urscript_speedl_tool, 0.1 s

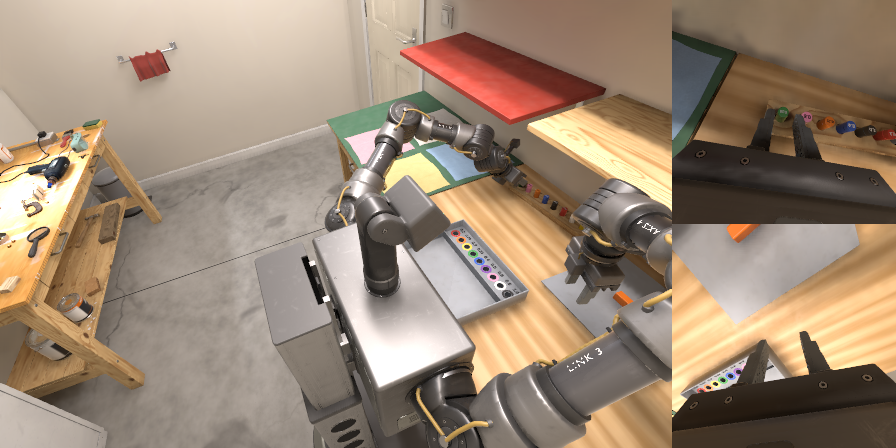R 435 713 433, 0 100 0, -1 0 -100, 44. L 516 804 938, 67 69 27, 38 0 -93, 27. Base. Camera 860, -11 70 71, 99 16 0

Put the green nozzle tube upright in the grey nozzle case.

speedl(in_tool([0.000, 0.000, 0.000, 0.00, 0.00, 0.00]), a=5) # right
rq_move(154) # right
speedl(in_tool([-0.001, 0.002, 0.062, 0.00, 0.00, 0.00]), a=5) # left
rq_move(193) # left
set_base([0.000, 0.000, 0.00])
